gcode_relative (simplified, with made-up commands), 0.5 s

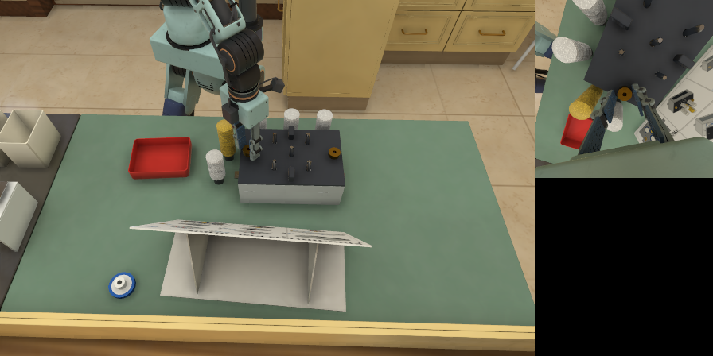R 319 310 126, 1 0 -100, 42 91 1, 38. Camera 838 583 858, -51 -22 -83, -39 92 0

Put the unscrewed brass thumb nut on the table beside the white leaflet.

G91 G1 X0.1 Y0.7 Z0.3 A-0.1 B0.2 C-33.7 S15.1
